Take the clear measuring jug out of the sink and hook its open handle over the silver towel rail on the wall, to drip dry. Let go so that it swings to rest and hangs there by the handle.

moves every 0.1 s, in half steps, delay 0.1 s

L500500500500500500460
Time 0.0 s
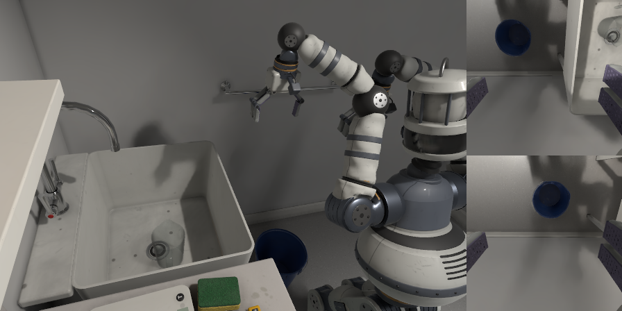C538 R618622451500600500404500471120e682586457 L544608439500600500404500471120e601582423

L485502495500494500460
L461506483500486500460
L433516471503472500500
L415530463503460500460
L409542462501450502474e437510510
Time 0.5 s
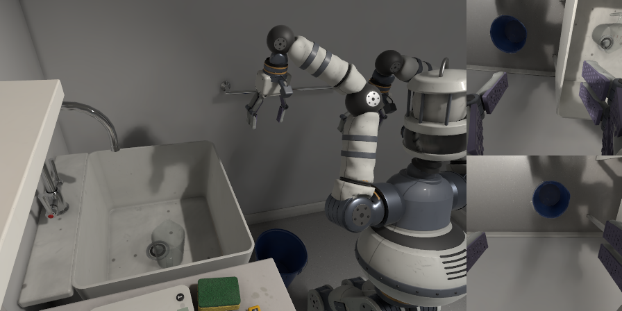C538 R618622451500600500404500471120e682586457 L532611434500600501411501455080e593581423

L413550464501446502500e441516517
L423556469501444504500e448520519
L430560471501442504500e456520517
L436564476501444504500e459526520
L441564477501444504500e462526520
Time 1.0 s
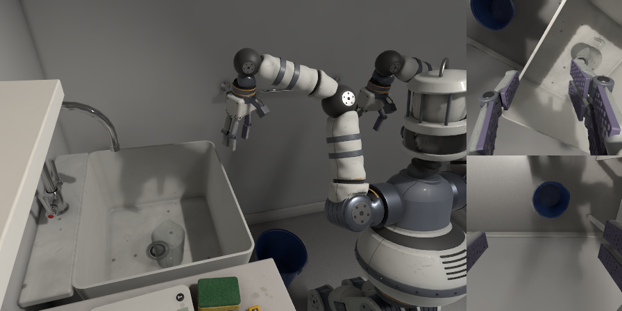C538 R618622451500600500404500471120e682586458 L515623427499600502437501422059e582585426

L446568478501444504500e463530522
L450570480501444504500e466532522
L453572483501444504500e466534522
L454572484501444504500e466536522
L459574483501444504500e466540522
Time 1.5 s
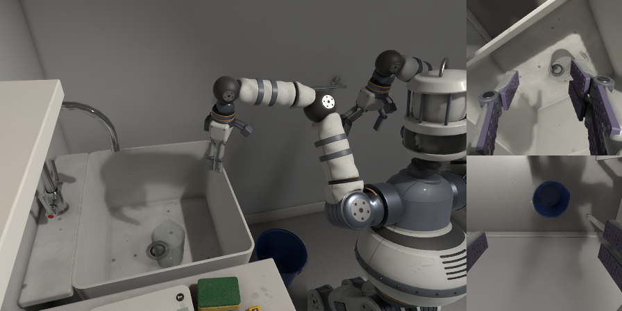C538 R618622451500600500404500471120e682586457 L501642422495600502485501401059e570594432

L460574484501444504500e467542520
L463576485501444504500e469544519
L464576486501444504500e468546518
L467578486501444504500e468550518
L468578488501444504500
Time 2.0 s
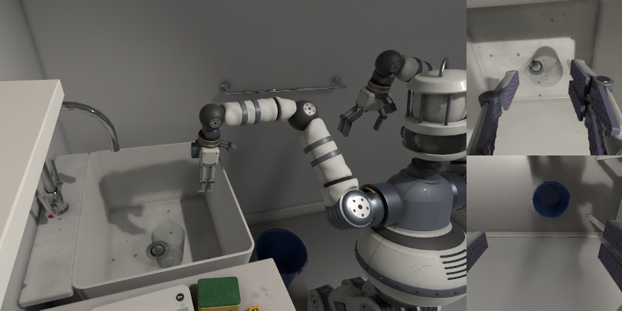C538 R618622451500600500404500471120e682586457 L493659418493600500528502404059e563603435

L471578488501444504500
L472580490500444503500
L474580491500446503500
Re500500500 L474582491498446504500e474562510
L477582491498446504500e475564508
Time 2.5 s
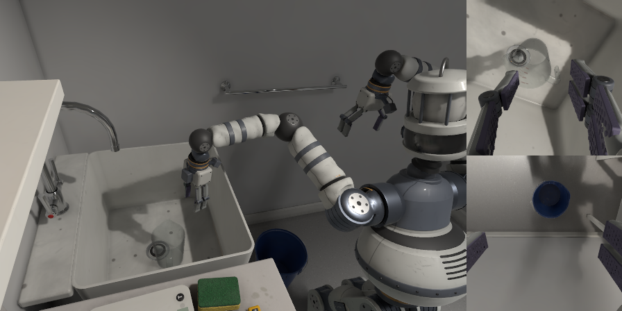C538 R618622451500600500404500471120e682586457 L485679415492600496569503428059e555615438

L478584490500444503500e473564502
L479584491500444503500
L482584492498444501500
L485580495498448501500
L490576495498454501500
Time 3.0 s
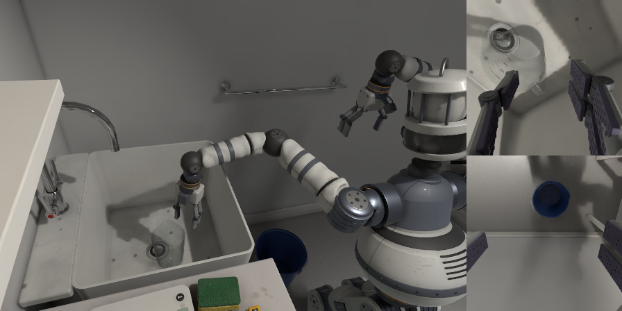C538 R618622451500600500404500471120e682586457 L480702413494599490596503472059e547633438

L493564495500462503500e488548495
L496548498500470503500
L497528500498482501500
L500512500
hold
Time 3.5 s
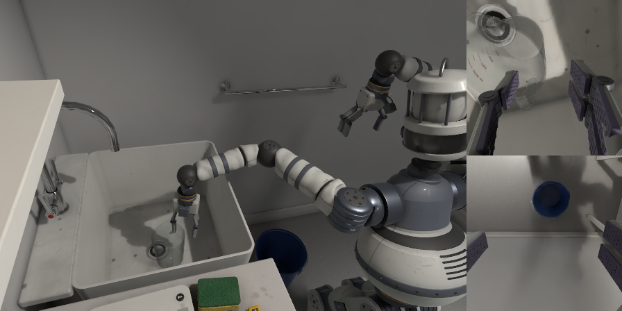C538 R618622451500600500404500471120e682586457 L479712412496599488600503494059e545641436

hold
hold
L500520500
L499540498501502502500
L499556496
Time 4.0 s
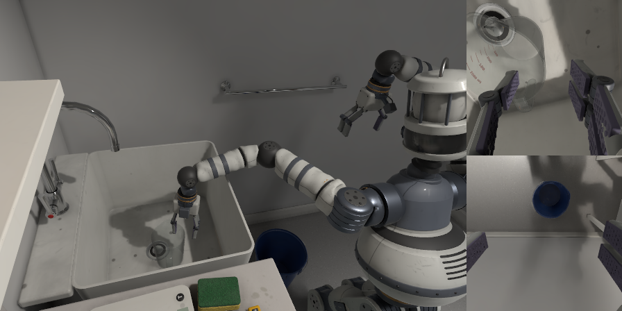C538 R618622451500600500404500471120e682586457 L479715412496599488600504494059e545641436

L499556496503502500500
L499548496
L499536496
L499520498
hold
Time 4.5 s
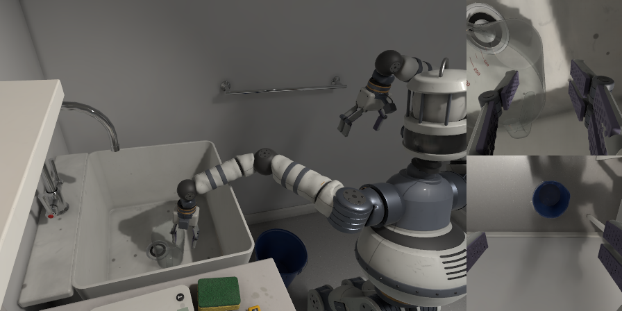C538 R618622451500600500404500471120e682586457 L479727411496599489600504493059e543648434

hold
hold
L500500500500500500460
L500500500500500500460
L500500500500500500460
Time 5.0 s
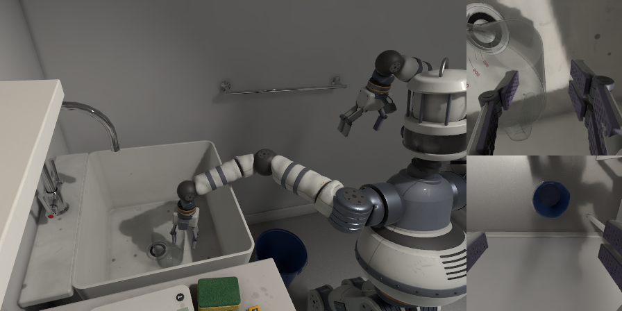C538 R618622451500600500404500471120e682586457 L478727411495599489600504493059e543648434

hold
hold
L500500500500500500460
L500500500500500500470
hold
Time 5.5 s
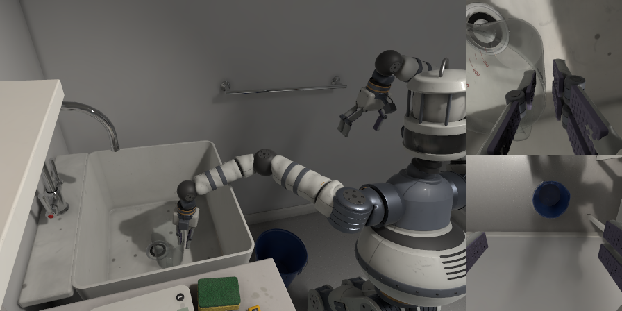C538 R618622451500600500404500471120e682586457 L478727411495599489600504493019e543648434

hold
hold
hold
hold
L504490502e505502506
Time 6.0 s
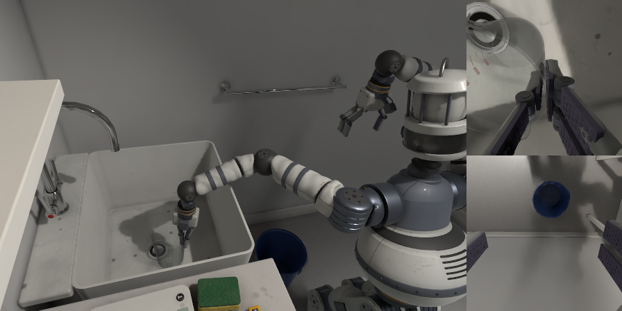C538 R618622451500600500404500471120e682586457 L478727411495599489600504493003e543648434

L507470502
L510446502
L513428502
L511428501
L510440502
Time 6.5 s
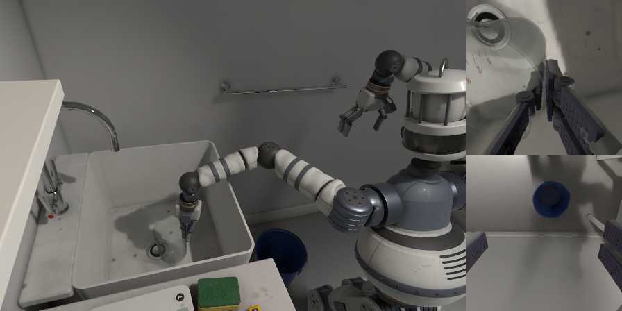C538 R618622451500600500404500471120e682586457 L481716411495599489600504493003e545643437

L506462500
L503482500e507498505
Le501506502
hold
hold
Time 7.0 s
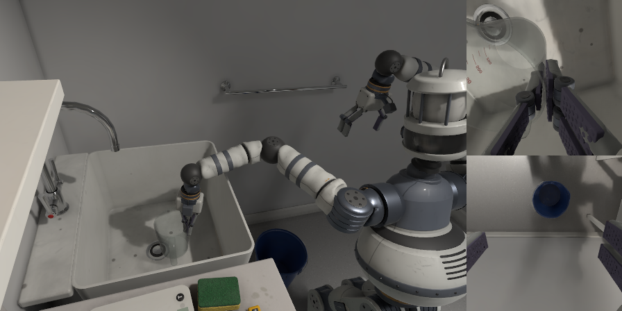C538 R618622451500600500404500471120e682586457 L482709412496599489600504493003e547638438

L508478512498510501500
L513454524496522501500
L517424538493536501500
L512410545493544501500
L507404547491550502500e540458518
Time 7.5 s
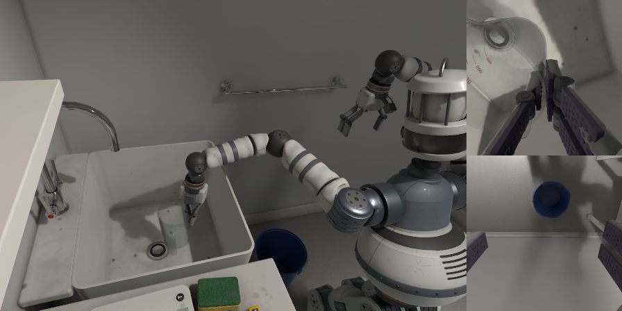C538 R618622451500600500404500471120e682586457 L484697418492599487596504472003e554630442

L501404547491552502500
L498410547491552502500
L497412548493552504500
L498416549494552505500
L499420548494552505500e525468502
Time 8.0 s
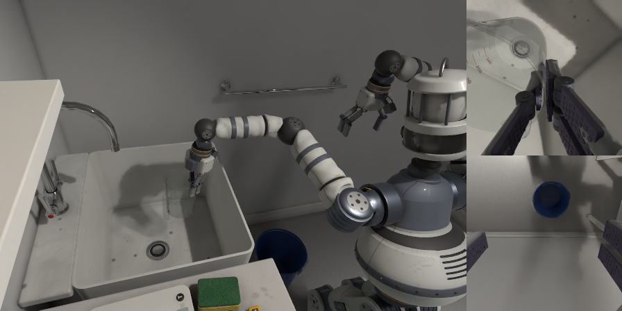C538 R618622451500600500404500471120e682586457 L484674430483598485574502432003e561620444

L501424550495554507500
L501424550494554508500
L503426553494552508500
L506430553495552507500
L510434555498554507500
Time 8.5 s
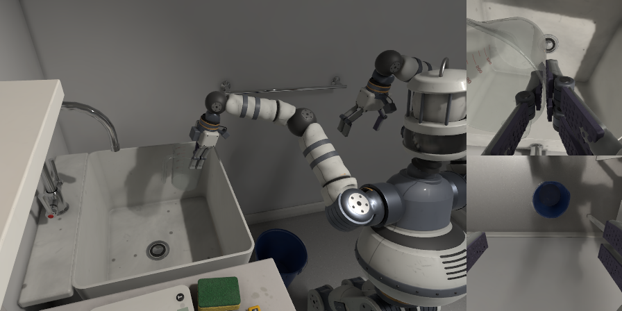C538 R618622451500600500404500471120e682586457 L485657441473596489540501408003e566613443

L513436555499554508500e529472496
L516438555498552510500
L519440558499552508500
L520442560499552508500
L524446561502552509500
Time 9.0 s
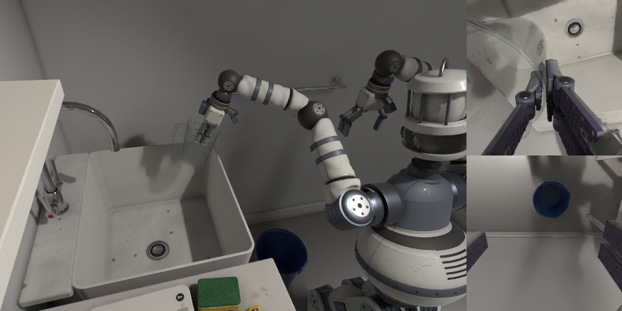C538 R618622451500600500404500471120e682586457 L489641456465593503491500400003e573604441

L530448562502552509500
L531450560502552509500
L535454562504552507500
L537456564504552507500e516484491
L542458564507552508500
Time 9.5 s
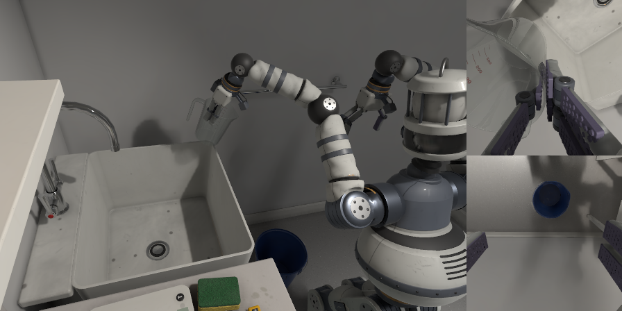C538 R618622451500600500404500471120e682586457 L497629472464591522448499415003e579598438

L546462566507554508500
L549464566507552505500
L552468566507552505500
L555470563507552505500
L558474564508554506500
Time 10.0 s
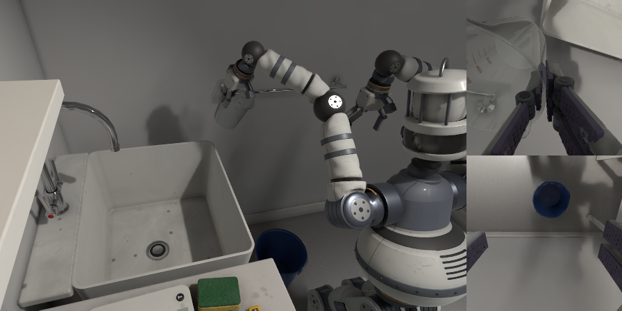C538 R618622451500600500404500471120e682586457 L508621487472588539418499443003e581595436

L564478564508554503500e502496496
L565484560510552502500
L562492553508548501500
L556496544508544501500
L545502530506532500500
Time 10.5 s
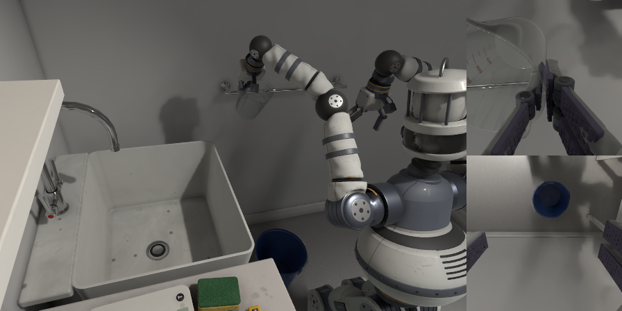C538 R618622451500600500404500471120e682586457 L525617502491584553401498487003e581593435

L534504518504520499500
L518504508502510499500
L507500502
hold
hold
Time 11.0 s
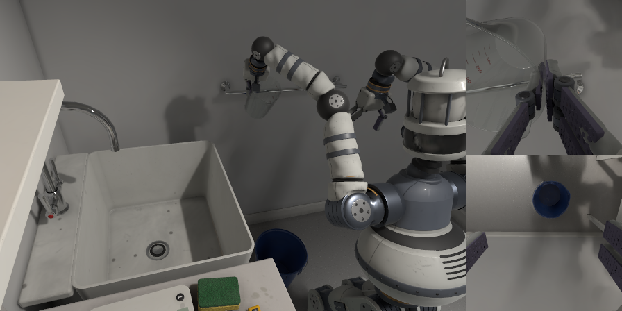C538 R618622451500600500404500471120e682586457 L529617505497583555400498497003e582593435

hold
L493504519502500499500
L485510537
L480518550
L482524550
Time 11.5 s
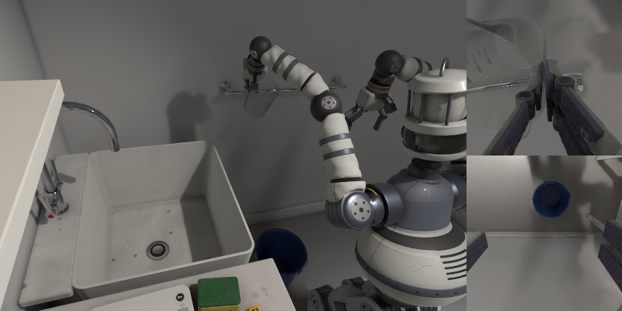C538 R618622451500600500404500471120e682586457 L528619509497584555400499497003e578595436

L486532544
L489540539
L490548535503498500500
L492552531
L494554527
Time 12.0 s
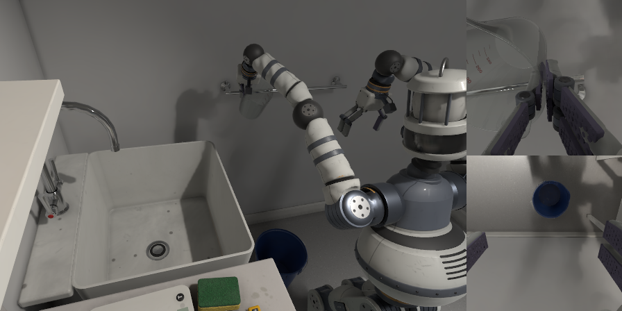C538 R618622451500600500404500471120e682586457 L525629519497583556400499496003e568604439

L495554525
L494554524
L496548522
L496540517
L498530513
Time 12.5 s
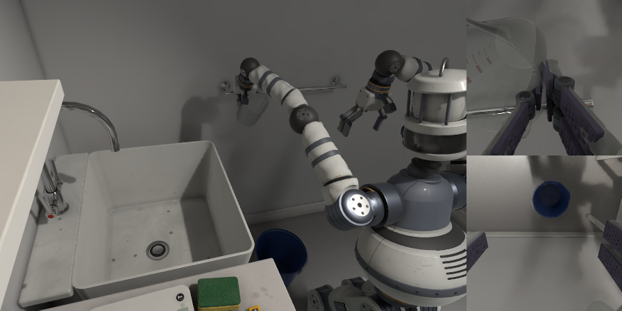C538 R618622451500600500404500471120e682586457 L523642525496583556400498496003e567610442

L497516505
hold
hold
hold
L501500502500500500540
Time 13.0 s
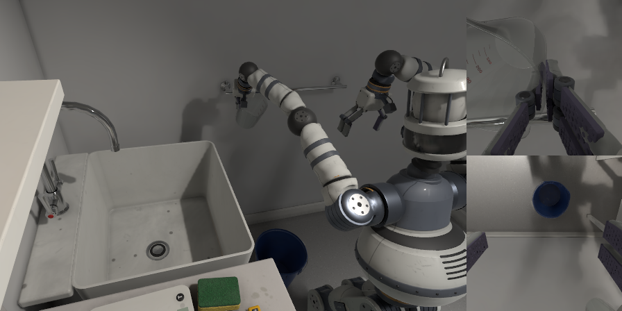C538 R618622451500600500404500471120e682586457 L523645527496583556400498496003e566613443

L501500502500500500540
L500500500500500500540
L502498499500500500540
L502498499500500500540
L500500500500500500540
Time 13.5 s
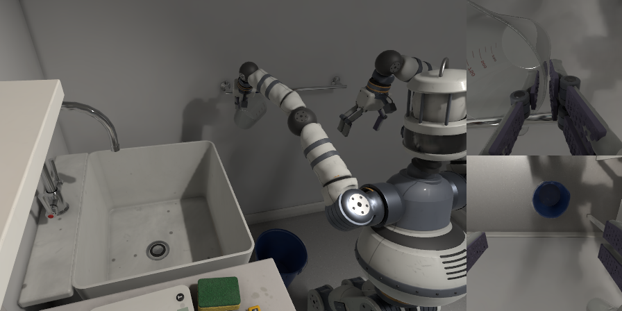C538 R618622451500600500404500471120e682586457 L523645527496583556400498496035e567613443

L497500500500500500529
hold
L500500500
hold
L502498499
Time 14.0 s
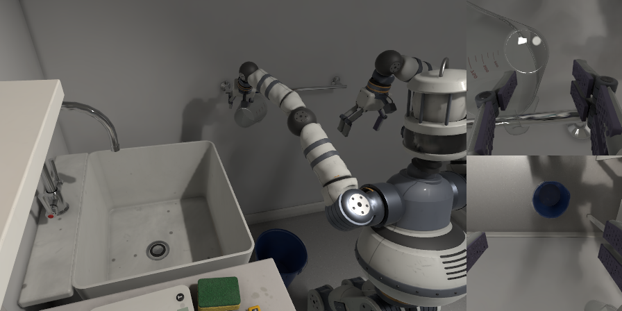C538 R618622451500600500404500471120e682586457 L523645527496583556400498496064e566613443

L502482487e515488502
L502462475
L499446456
L496440440
L487450421
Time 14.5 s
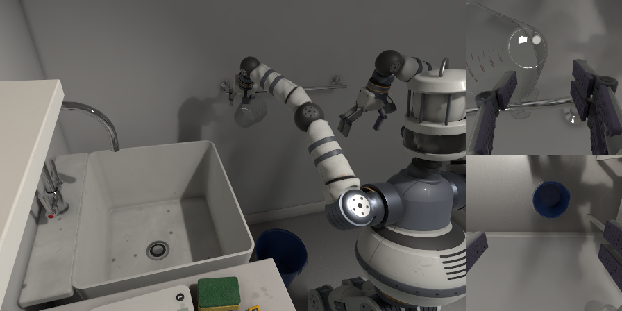C538 R618622451500600500404500471120e682586457 L523637521496583556400498496064e570608442

L479462409
L477472406
L475476410e516464476
L480482428
L485488449
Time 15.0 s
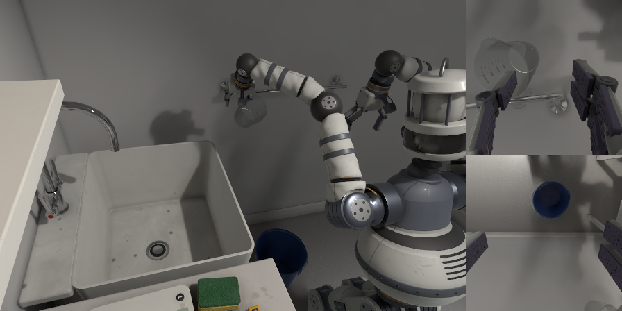C538 R618622451500600500404500471120e682586457 L517628498496582557400498496064e579594435

L493496474
hold
hold
L500500500
hold
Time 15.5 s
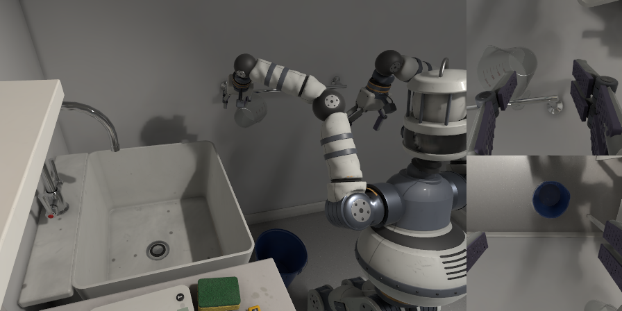C538 R618622451500600500404500471120e682586457 L517627495496583556400498496064e579593434

hold
hold
hold
hold
hold
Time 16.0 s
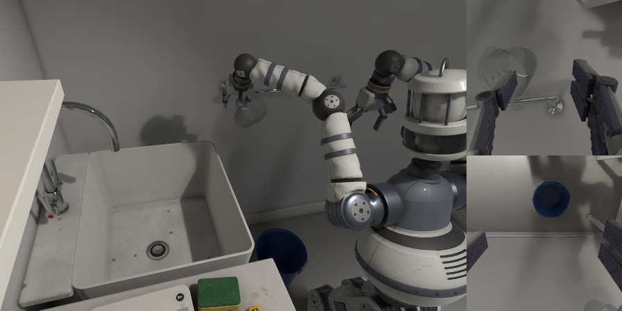C538 R618622451500600500404500471120e682586457 L517627494496583556400498496064e579593434

hold
hold
hold
hold
hold
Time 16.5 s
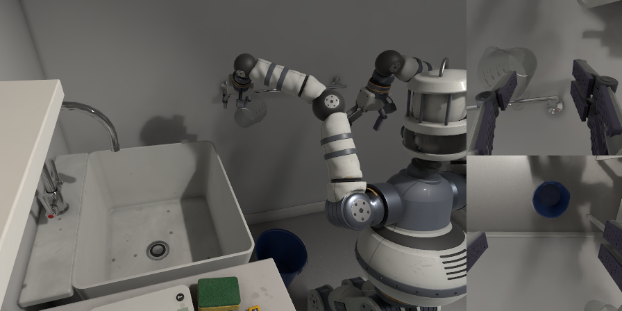C538 R618622451500600500404500471120e682586457 L517627494496583556400498496064e579593434

hold
hold
hold
hold
hold
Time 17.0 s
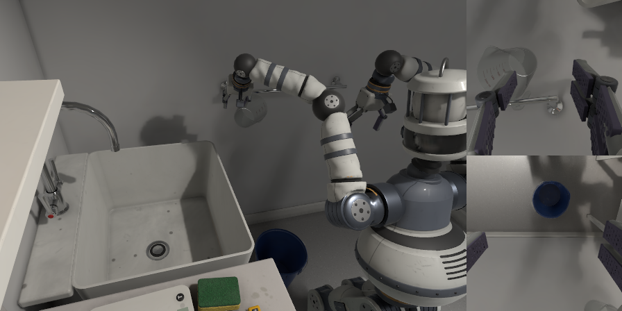C538 R618622451500600500404500471120e682586457 L517627494496583556400498496064e579593434

done
